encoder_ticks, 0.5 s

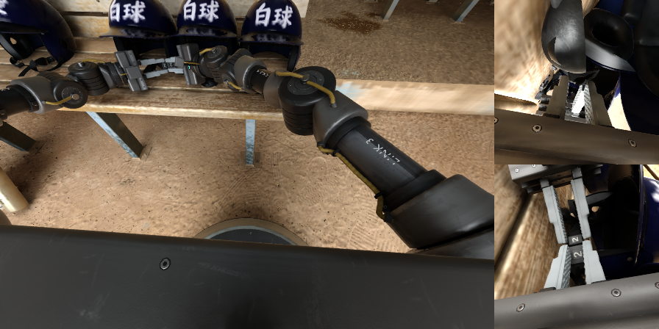R joints 85 -22 -111 28 3 18 -152, 706 305 51, 36 90 -24, 36 10 93, 18. L joints 88 60 -110 82 13 27 -162, 699 336 50, 64 -75 -15, 36 12 92, 22. Torso joints 145. Head 4 59. Camera 118 5 395, 51 3 -86, 7 -100 0
3015,1802,790,2370,2081,2254,313,18,3047,2732,795,2986,2196,2350,205,22,145,2091,2719

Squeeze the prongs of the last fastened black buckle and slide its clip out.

3018,1810,790,2383,2082,2249,313,0,3045,2747,796,2982,2198,2370,205,0,145,2091,2719
